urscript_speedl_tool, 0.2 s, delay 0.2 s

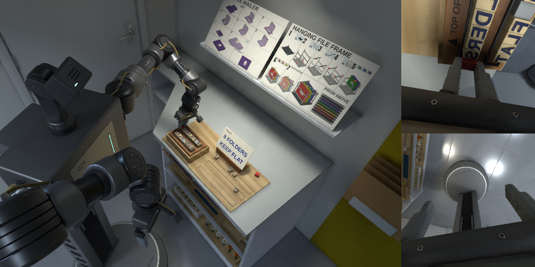R -110 789 373, 0 100 0, -33 0 -94, 110. L -64 1125 1098, -22 97 8, -78 -13 -62, 21. Camera 1223, 2 73 68, 100 -3 0

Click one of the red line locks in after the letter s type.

speedl(in_tool([0.000, 0.000, 0.000, 0.00, 0.00, 0.00]), a=5) # right
rq_move(0) # right
speedl(in_tool([0.002, 0.001, 0.007, 0.17, -0.03, -0.04]), a=5) # left
rq_move(230) # left
